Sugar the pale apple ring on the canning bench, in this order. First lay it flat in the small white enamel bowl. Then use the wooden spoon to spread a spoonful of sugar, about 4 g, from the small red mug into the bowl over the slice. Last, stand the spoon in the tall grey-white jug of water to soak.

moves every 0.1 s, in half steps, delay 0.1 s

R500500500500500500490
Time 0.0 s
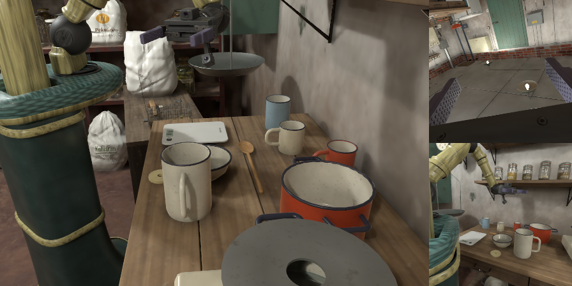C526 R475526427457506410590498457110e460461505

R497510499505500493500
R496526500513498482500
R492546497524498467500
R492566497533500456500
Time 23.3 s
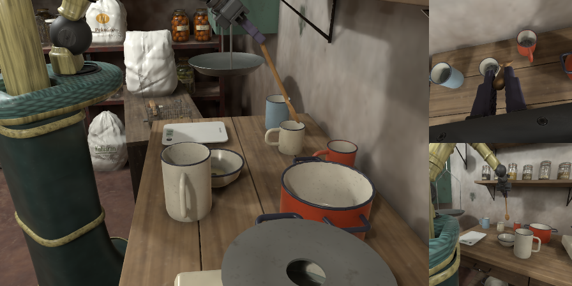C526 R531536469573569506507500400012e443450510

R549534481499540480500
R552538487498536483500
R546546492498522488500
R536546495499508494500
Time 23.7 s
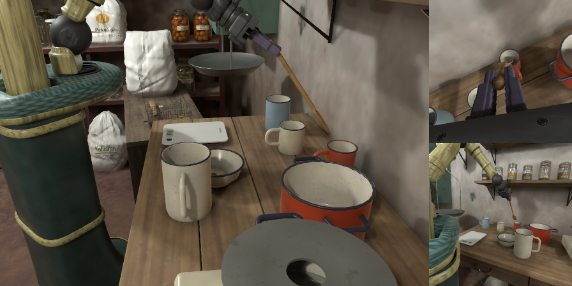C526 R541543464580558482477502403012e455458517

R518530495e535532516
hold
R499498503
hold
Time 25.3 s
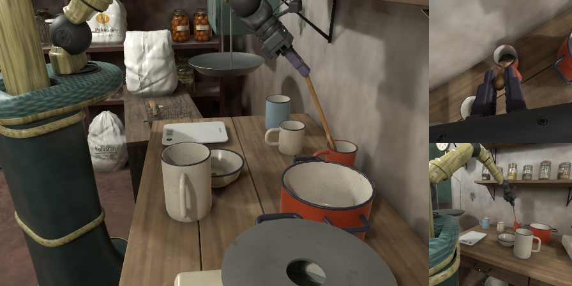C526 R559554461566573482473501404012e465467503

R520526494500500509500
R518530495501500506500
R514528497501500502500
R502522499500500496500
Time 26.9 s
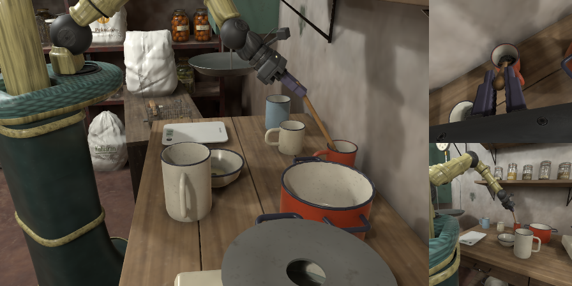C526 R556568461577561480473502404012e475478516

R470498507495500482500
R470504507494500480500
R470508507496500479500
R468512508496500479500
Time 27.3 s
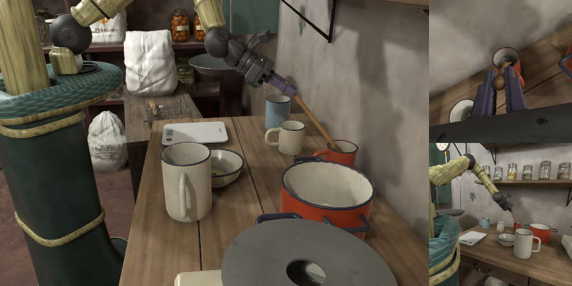C526 R551568463583550478473502404012e476481522

R470514507495500478500e523544522
R470518507495500478500e524550521
R472520508494500480500
R474522507494500480500
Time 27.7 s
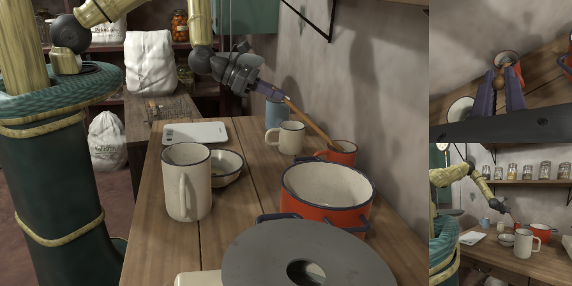C526 R544571464590536476474503404012e480490526

R476522506496500479500
R477522503496500479500
R479518504495500482500
R484506504
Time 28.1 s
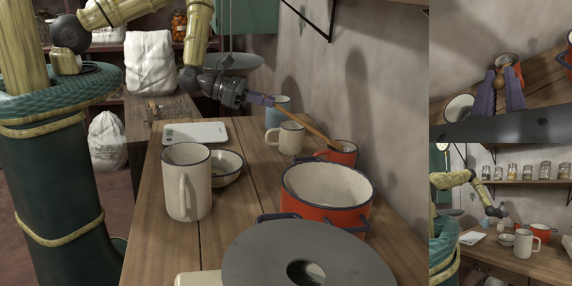C526 R538575465595521475474503403012e486501527

R488496504
R490492503
R488492504
R486492503500500496500
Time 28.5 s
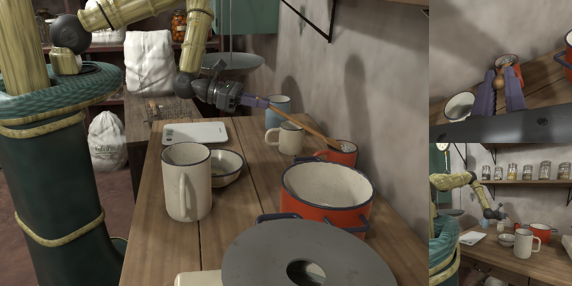C526 R535575466595517475474502403012e486503527

R482494505497500490500
R478500505496500484500
R476504506496500479500
R475506504495500478500
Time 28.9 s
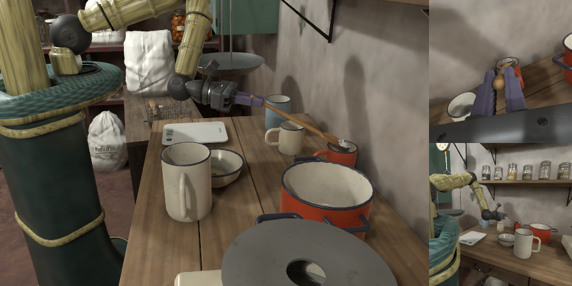C526 R532575467596510475474503403012e487507527

R477508503494500476500
R479510504495500478500
R486506503495500482500
R492502502
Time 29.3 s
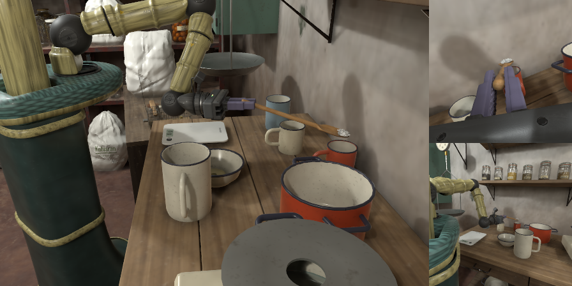C526 R527576468596493475475503403012e491518525

hold
hold
hold
hold
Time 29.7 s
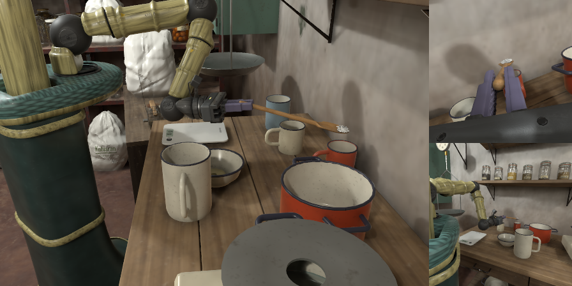C526 R526577469596489475475503403012e491521524

hold
hold
hold
R499494503498502492500e501510511
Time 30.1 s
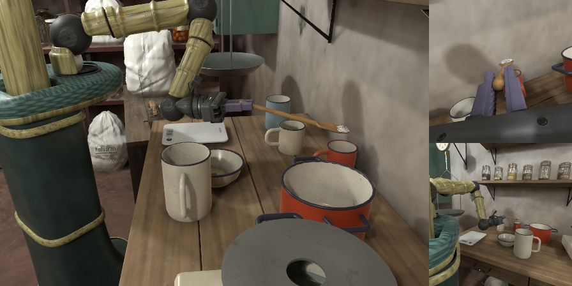C526 R526577469596489475475503403012e491521524

R496486509495504487500e499516525
R495482516494506485500e495522539
R491480522493510481500e493522551
R484478535494516483500e483516572
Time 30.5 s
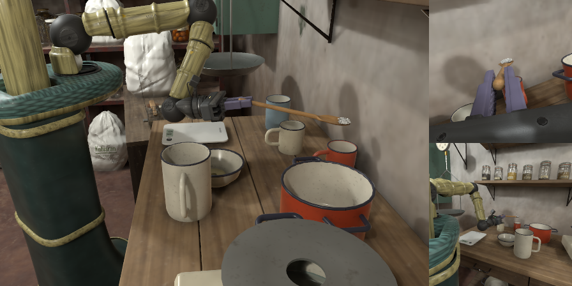C526 R525574470594481473472502404012e491524529

R475476547494522488500e471504596
R465480554495528491500e459496611
R460484557496530493500e448496613
R455492557497530495500e444488605
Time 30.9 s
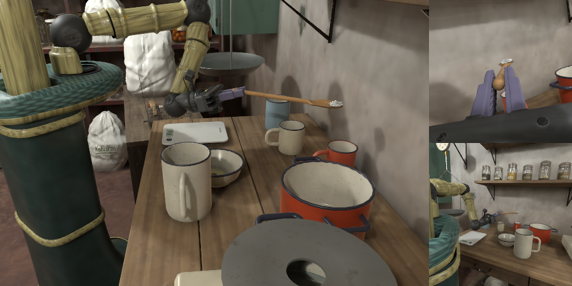C526 R520570480586471459458501409012e485525548

R448498556501528497500e450480578
R446502553501528497500
R448504547499528498500
R451504544500528500500
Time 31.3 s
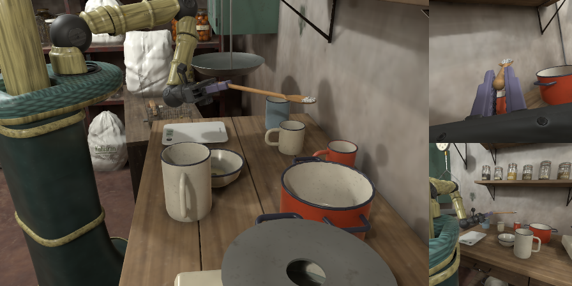C526 R509569492575468442439502421012e474522566

R453504540500526500500
R455502535500526500500
R457502529500526500500
R457502527500526500500
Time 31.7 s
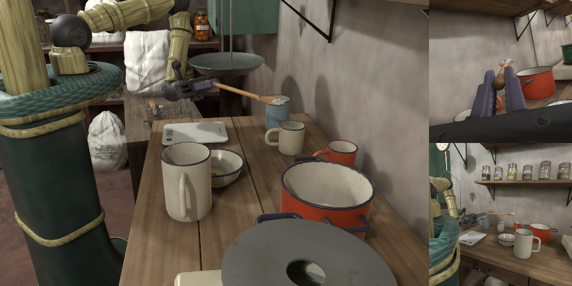C526 R499570501561468428424501435012e467517573

R459502526499526498500
R464506526499528498500
R468512525500528500500
R470516525500528500500
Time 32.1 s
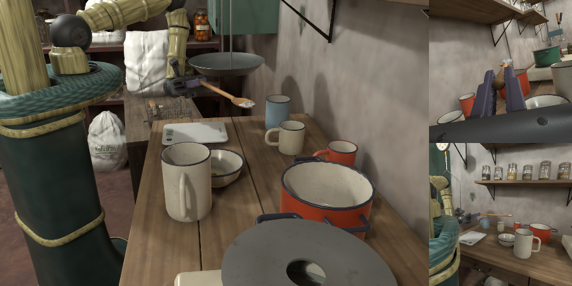C526 R490571507545468417412502452012e464514576

R472520524500526500500
R476522519505522502500
R482522514509518504500
R489522506513512504500
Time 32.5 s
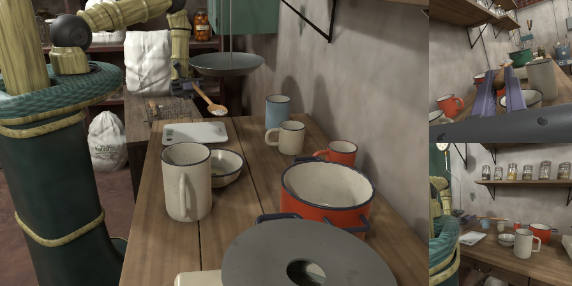C526 R484575512528470409405502470012e464516576

R495522498517506502500
R499520494518502504500
R501518493519500506500
R503518492519500506500
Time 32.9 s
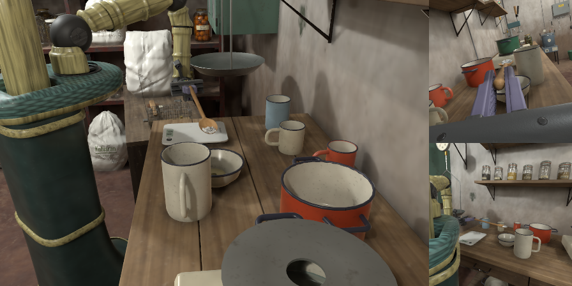C526 R482580512523482404403502476012e466513574

R503518489518500504500
R503516489515500503500
R503512492513500503500
R502506495
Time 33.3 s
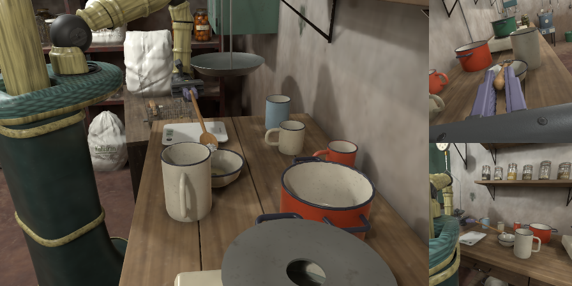C526 R483584510524496403403501476012e467509570

hold
R500498500500500500500
hold
hold
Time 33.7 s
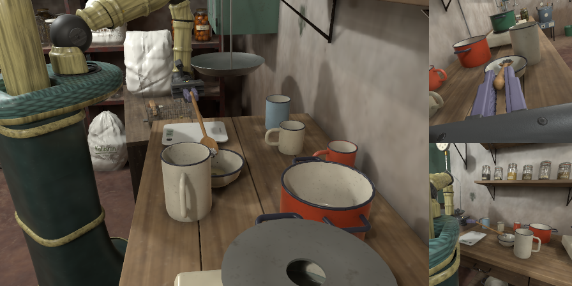C526 R483585510524500403403501476012e468507569

hold
hold
hold
hold
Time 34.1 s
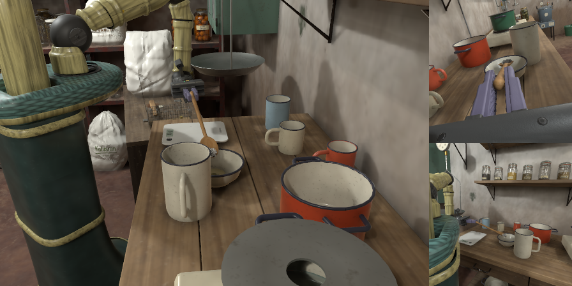C526 R483585510524500403403501476012e468507569

R506496486509500504500
R512492476519500506500
R520484478521500505500
R523478493517500502500
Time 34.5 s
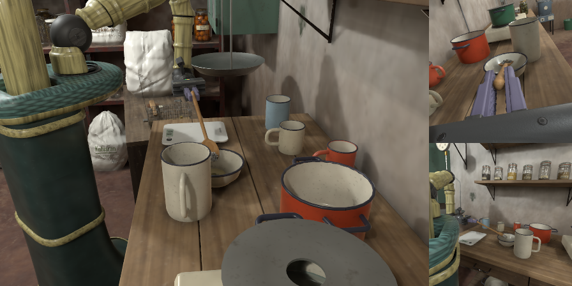C526 R484584507524507403403501476012e469502566

R519470506515500503500
R508464512516500505500
R493464508515500503500
R481466503513500503500
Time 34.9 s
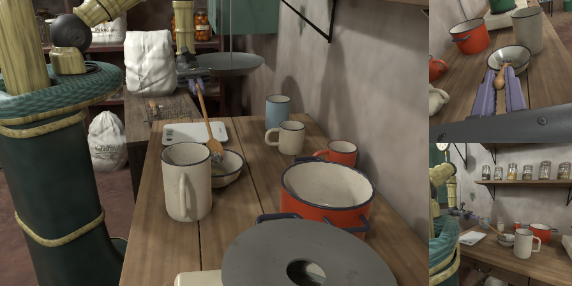C526 R488578507523521405403501476012e466489558

R474476493508500503500e485460476
R472488485
R482496478497502499500
R493504477495500498500
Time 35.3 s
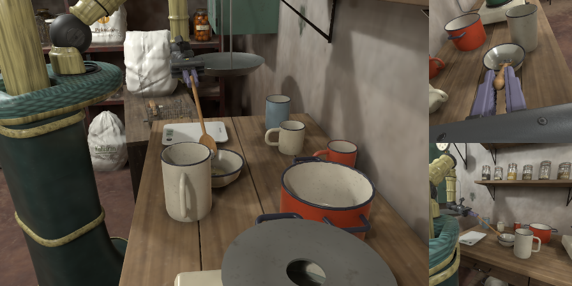C526 R483573506523528407403501476012e463479554

R507510478493500499500
R521508484
R530500493500500500500
R532490501504500500500
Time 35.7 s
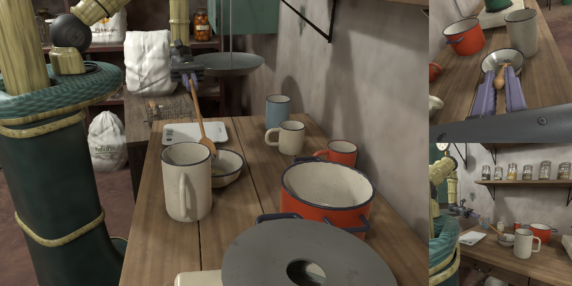C526 R484575502523525406403501477012e465483553

R523480506510500502500
R512474510515500503500
R497474506515500503500
R482476500513500504500
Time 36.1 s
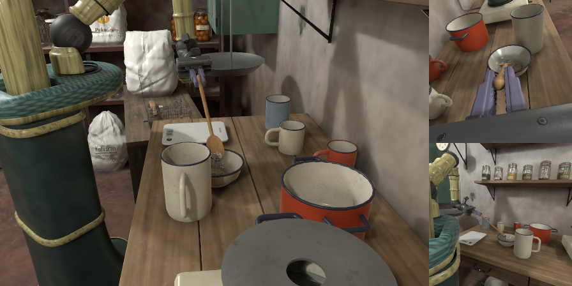C526 R489571503522532408403501477012e463476548

R476484492511500503500
R474492484
R478502480499500498500
R489510479495500498500
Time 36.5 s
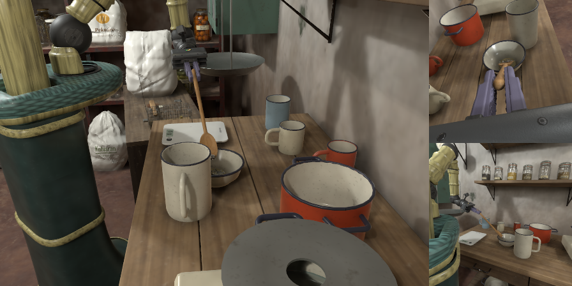C526 R484568501522540411403501477012e458468544

R505512479493500499500
R518508482
R521492484505500502500
R519476485515500503500
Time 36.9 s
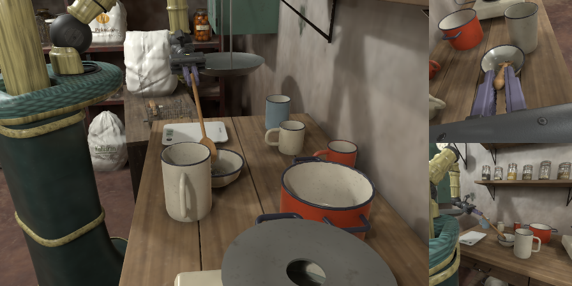C526 R485570497522536410403501477012e461472544

R513464482521500505500
R508462480522500504500
R504476487514498502500
hold
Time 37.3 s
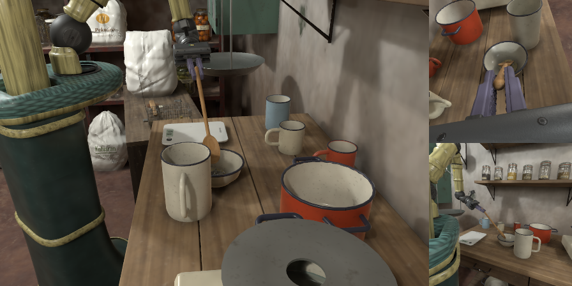C526 R488564493520550416403501477012e454460533

R501498502498500501500
hold
hold
R499470498
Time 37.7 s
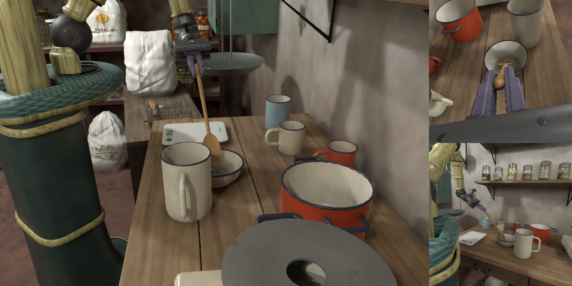C526 R488562493521551417403501476012e452459532

R500436500
R500408500
R499394494500502500500
R497398472500508500500
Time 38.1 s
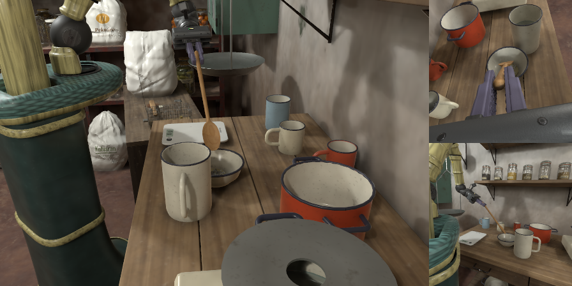C526 R488550493521551417403501476012e443451528

R494418445498514501500
R494448420497520499500
R493472404497524499500
R495484399497526499500
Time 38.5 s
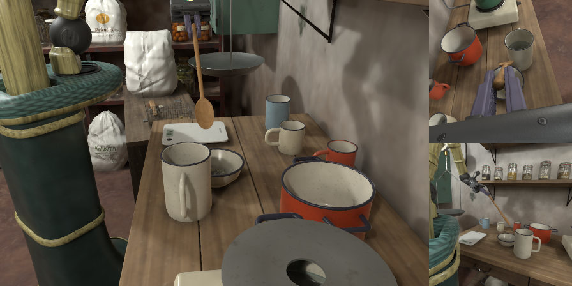C526 R487533482512551415401500486012e430444519

R493488400497524499500
R493500418498518501500
R496514444498512501500
R498512470
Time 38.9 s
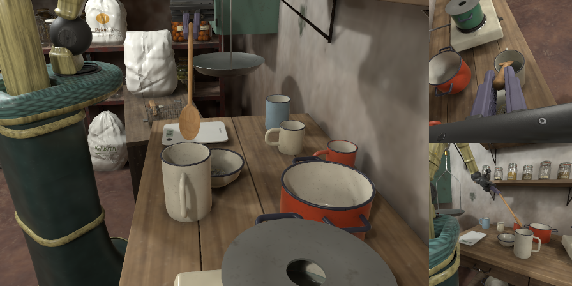C526 R485531461497551414400500504012e433445514

hold
hold
hold
hold
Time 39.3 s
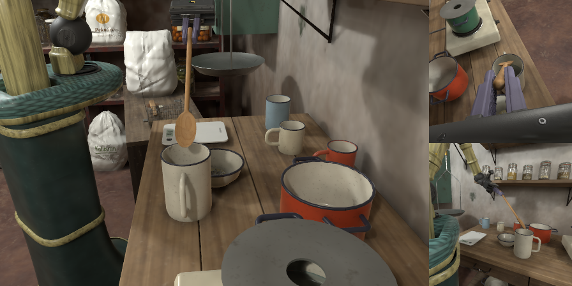C526 R485532458495550414400500506012e436446513

hold
R499514480509500500500
R498532461517500498500
R496544448521500498500
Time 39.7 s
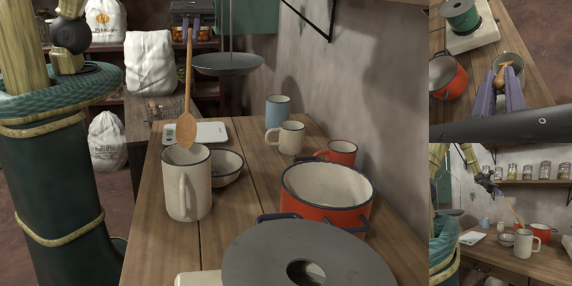C526 R485534456495552415400500506012e436446512

R496550448522500500500
R498558456518500500500
R498566461511500499500
R499572467
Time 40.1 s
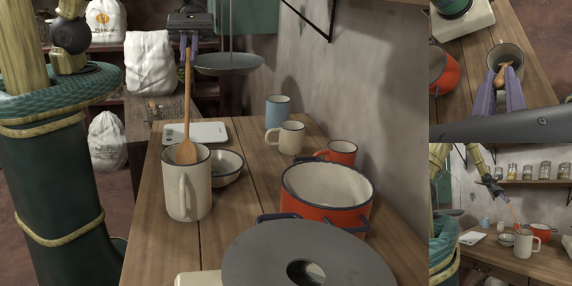C526 R484547445495566425400500507012e442449505

R500570473502500499500
R500556482e540528482
R497542490e530522484
R497532495e524516494
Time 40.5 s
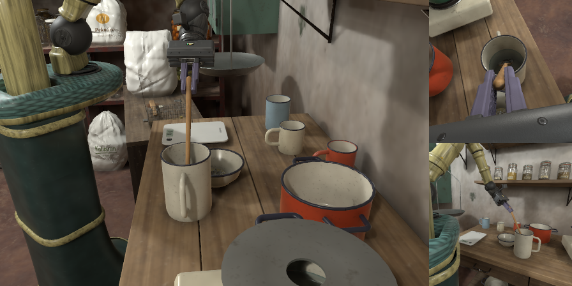C526 R484560440495567426400500507012e450455502

R500524496e520514499
R501512497
hold
hold
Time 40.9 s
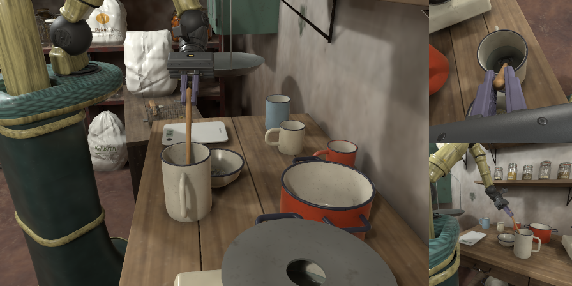C526 R484565439495567426400500507012e454458501

hold
R500500500
hold
hold
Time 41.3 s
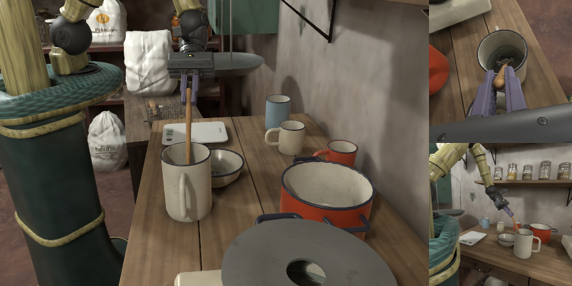C526 R484565439495567426400500507012e454458501

R500500500500500500538
hold
hold
hold
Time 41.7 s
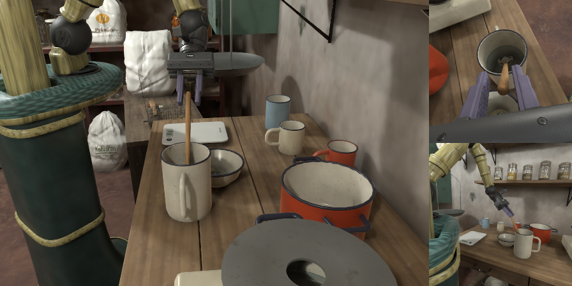C526 R484565439495567426400500507050e455458501

hold
hold
hold
hold
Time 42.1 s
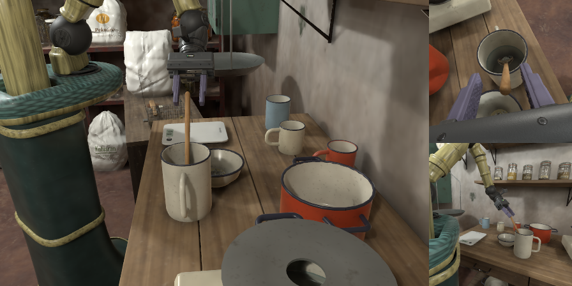C526 R484565439495567426400500507050e455458501

R500478522
R505458549
R510450576509500500500
R522456595518500500500
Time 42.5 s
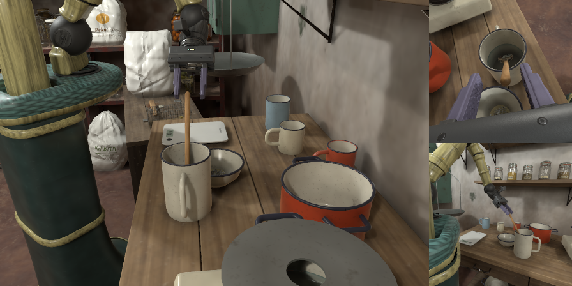C526 R485559446495567426400500507050e448453505

R535474606531498500500
R545492614542498499500
R551500616546500498500
R550500609546500498500
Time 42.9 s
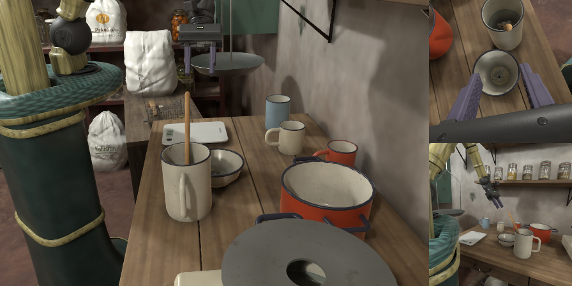C526 R492554466497581441400500506050e442449506

R542500593539498498500
R531500572530498498500
R518500540518500500500
hold
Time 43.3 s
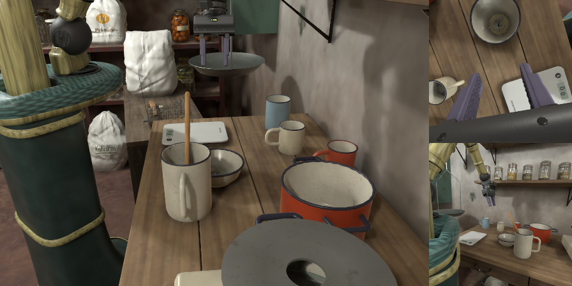C526 R500554487498594466400500505050e442449504

R500500500502500499500
hold
R500500500
hold
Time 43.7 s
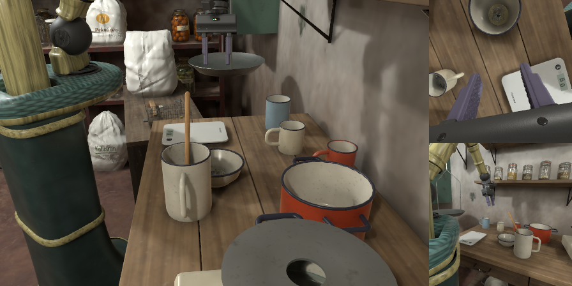C526 R501554488498595469400500505050e442449504

hold
hold
hold
hold
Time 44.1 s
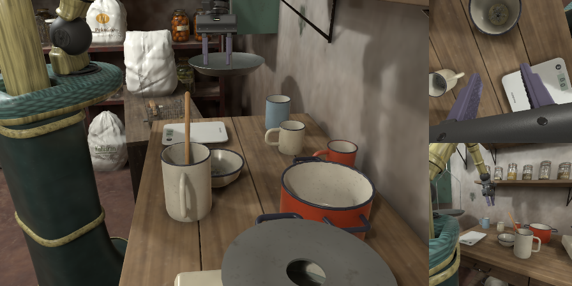C526 R501554488498595469400500505050e442449504

hold
hold
hold
hold
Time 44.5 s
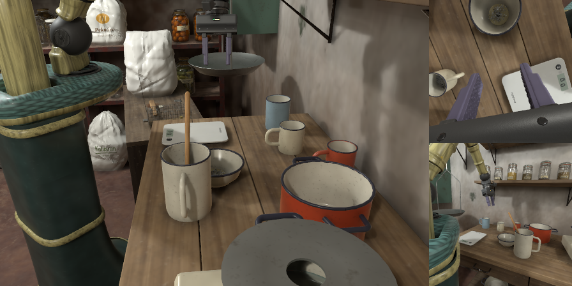C526 R501554488498595469400500505050e442449504

hold
hold
hold
hold
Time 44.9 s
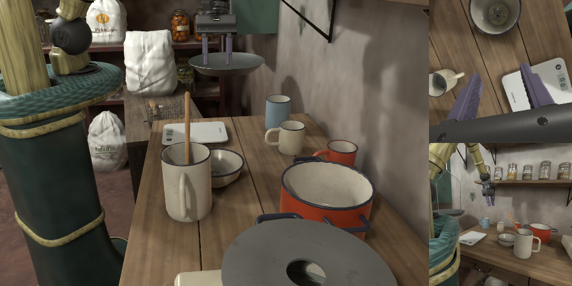C526 R501554488498595469400500505050e442449504

hold
hold
hold
hold
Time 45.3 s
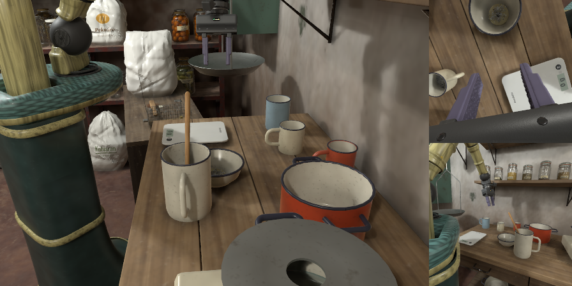C526 R501554488498595469400500505050e442449504

done
